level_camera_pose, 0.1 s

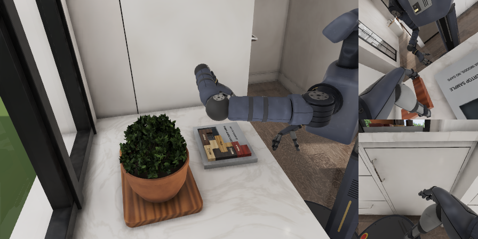R 516 938 1145, -7 81 -59, -99 1 14, 96, tips 15 -12 123, 21 106 124, 4 106 125, -13 107 122, -28 104 102. L 180 675 1165, -1 100 0, -98 -1 -19, 84, tips 15 3 126, 24 -96 126, 7 -96 125, -10 -42 57, -22 -41 51. Base. Camera 1649, -3 53 85, 100 6 0
R629734536493581441401501514096t500500500i500500500m500500500r500500500l500500500 L545669541499600500402499481084t500500500i500500500m500500500r500500500l500500500 B500500500

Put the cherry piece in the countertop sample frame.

R629734536493581442401501514096 L543667538500600500414500449069t500465500i499519501m499518499r499499499l501501500
